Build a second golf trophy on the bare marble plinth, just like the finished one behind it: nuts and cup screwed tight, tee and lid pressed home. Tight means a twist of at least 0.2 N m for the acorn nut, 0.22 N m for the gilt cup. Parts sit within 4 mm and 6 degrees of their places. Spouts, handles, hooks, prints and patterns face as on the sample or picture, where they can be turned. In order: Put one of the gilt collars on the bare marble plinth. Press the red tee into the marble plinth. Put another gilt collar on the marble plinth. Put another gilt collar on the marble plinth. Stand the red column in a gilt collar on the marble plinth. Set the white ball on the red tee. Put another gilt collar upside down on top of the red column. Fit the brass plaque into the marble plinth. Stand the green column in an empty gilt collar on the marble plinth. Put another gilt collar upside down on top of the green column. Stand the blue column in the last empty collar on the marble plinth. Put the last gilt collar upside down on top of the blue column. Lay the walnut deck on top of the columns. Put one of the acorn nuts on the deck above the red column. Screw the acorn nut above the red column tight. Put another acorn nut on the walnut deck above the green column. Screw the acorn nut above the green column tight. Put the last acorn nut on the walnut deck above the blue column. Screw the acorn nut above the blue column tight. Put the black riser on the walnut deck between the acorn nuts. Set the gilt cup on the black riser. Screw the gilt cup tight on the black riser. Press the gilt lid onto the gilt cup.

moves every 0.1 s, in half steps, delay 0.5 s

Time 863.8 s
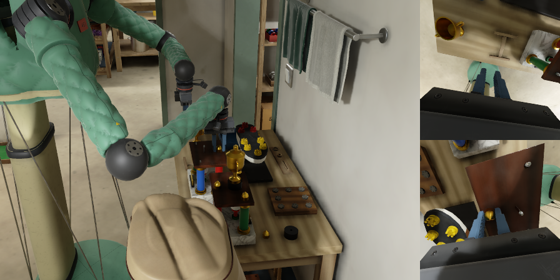C528 R509703614501600499401501489024e441649508 L475696672500600500514500401018e442644794

R496496500500412500500e526466494
R498496500500394500500
R500496500500392500500
R498496500500392500500e528464496
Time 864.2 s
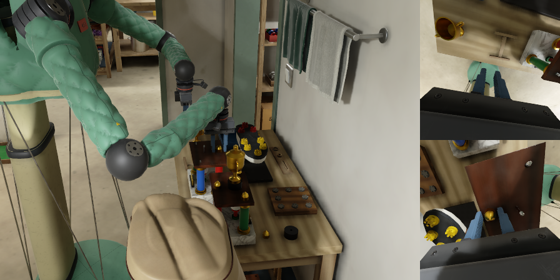C528 R509703614500600500401500486034e441649508 L475696672500600500514500401018e442644794

R498496500500388500500
R498496502500390500500
R496496502500390500500e526466500
R498496500500390500500
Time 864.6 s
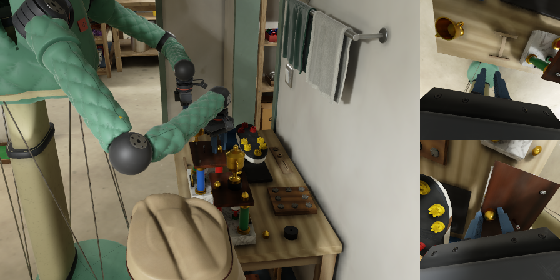C528 R509703614501600500427500432034e444643505 L475696672500600500514500401018e442644794

R498496500500392500500
R498498500500390500500e524468505
R498496500500388500500
R498496502500390500500
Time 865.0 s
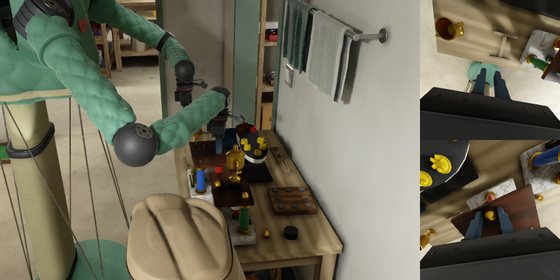C528 R509703614501600501513501401034e449633503 L475696672500600500514500401018e442644794

R496498502500390500500
R498496502500390500500e525470509
R498496500500388500500
R498496502500390500500
